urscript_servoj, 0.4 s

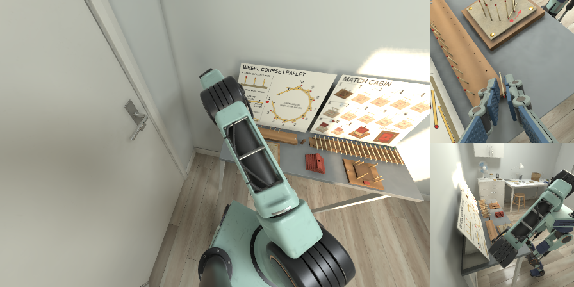R joints -57 67 -23 57 -4 89 -41, 467 296 52, -7 -63 -77, -99 12 -1, 12. Torso joints 326. Camera -18 168 649, 48 26 -84, 47 -88 0
servoj([-0.9891, 1.1679, -0.4067, 0.9890, -0.0724, 1.5499, -0.7073])
rq_move(233)
set_torso([0.326])

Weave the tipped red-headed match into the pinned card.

servoj([-1.0064, 1.0713, -0.4411, 1.1308, -0.0073, 1.4248, -0.5144])
rq_move(159)
